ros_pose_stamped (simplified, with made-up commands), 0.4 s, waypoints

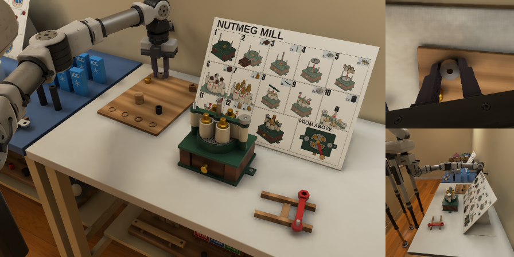R 927 -61 24, 0 0 -100, 9 -100 0, 26. Base. Camera -114 -543 645, 75 27 -60, 33 -95 -1
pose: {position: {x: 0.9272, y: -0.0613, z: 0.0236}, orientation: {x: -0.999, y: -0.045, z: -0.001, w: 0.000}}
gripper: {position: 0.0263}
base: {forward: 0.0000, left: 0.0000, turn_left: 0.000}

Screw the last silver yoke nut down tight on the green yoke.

pose: {position: {x: 0.9002, y: -0.0800, z: 0.0612}, orientation: {x: -0.995, y: -0.105, z: -0.001, w: 0.001}}
gripper: {position: 0.0000}
